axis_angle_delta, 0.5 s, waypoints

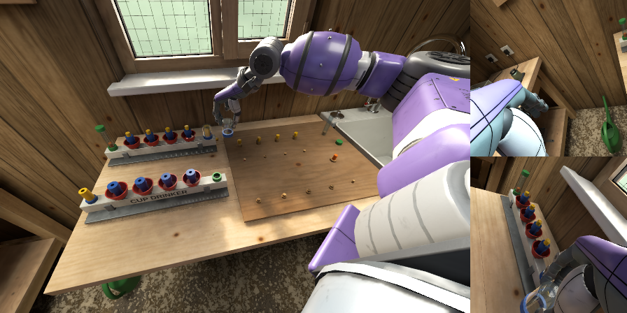R 498 -362 179, 0 0 -100, 97 26 0, 28, tips 15 26 124, 24 69 125, 6 69 125, -10 43 55. L 400 361 343, 0 0 -100, -100 0 0, 96, tips 15 12 123, 21 -106 124, 4 -106 125, -13 -107 122. Base. Head -44 44. Camera 146 -57 477, 52 -50 -70, -69 -72 0

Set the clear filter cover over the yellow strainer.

right position: 5.5 19.6 0.3; rotation: 0.01 0.01 1.00 17.2; gripper: 1.3; thumb: 0.0 1.2 -0.3; index: -0.1 -0.5 -0.1; middle: 0.0 -0.6 -0.2; ring: 0.0 -0.1 0.1
left position: 0.0 0.0 -0.2; rotation: -0.61 0.77 -0.21 0.1
base: 0.0 0.0 0.0
